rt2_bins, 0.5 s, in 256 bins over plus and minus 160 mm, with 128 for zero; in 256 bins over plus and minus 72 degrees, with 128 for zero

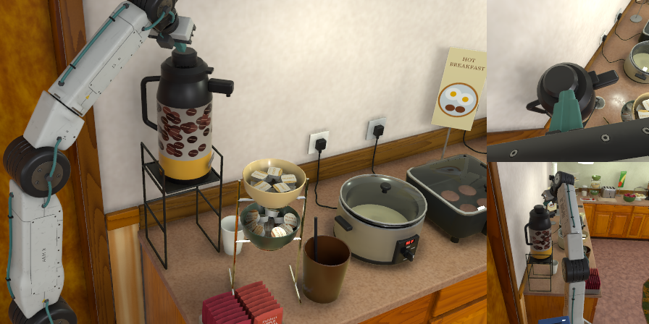R 653 -287 698, 69 -12 -72, -17 -99 0, 0. Camera -693 -613 1224, 84 9 -53, 14 -99 5

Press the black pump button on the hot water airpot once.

0 133 132 132 128 127 127 255
